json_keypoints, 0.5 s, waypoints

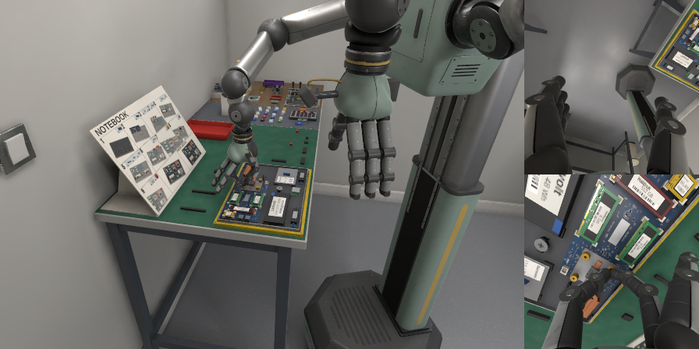R 523 -93 49, 0 0 -100, 96 28 0, 0, tips 0 -9 145, 23 96 135, 0 5 145, -23 92 137. L 397 362 359, 0 0 -100, 1 -100 0, 126, tips 0 76 145, 23 -74 147, 0 -74 147, -23 -74 147. Base. Camera 615 798 620, -14 -84 -52, -99 17 0
{"right": {"points": [523.5, -93.5, 168.7, 513.7, -96.1, 48.7, 532.9, -90.5, 48.7], "thumb": [0.0, -9.2, 144.9], "index": [23.0, 96.0, 135.0], "middle": [0.0, 4.9, 145.3], "ring": [-23.0, 92.0, 137.5]}, "left": {"points": [396.5, 361.7, 479.3, 397.1, 289.0, 359.0, 395.9, 435.1, 359.5], "thumb": [0.0, 75.7, 144.9], "index": [23.0, -74.0, 146.6], "middle": [0.0, -74.0, 146.6], "ring": [-23.0, -74.0, 146.6]}, "base": [0.0, 0.0, 0.000]}

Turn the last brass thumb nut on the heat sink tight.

{"right": {"points": [523.8, -93.6, 171.2, 519.7, -103.6, 51.3, 527.1, -85.0, 51.2], "thumb": [0.0, -7.3, 145.0], "index": [23.0, 102.5, 128.7], "middle": [0.0, 5.3, 146.6], "ring": [-23.0, 102.0, 129.9]}, "left": {"points": [396.6, 361.3, 479.0, 397.2, 288.9, 358.6, 396.0, 435.0, 359.4]}, "base": [0.0, -0.1, 0.000]}
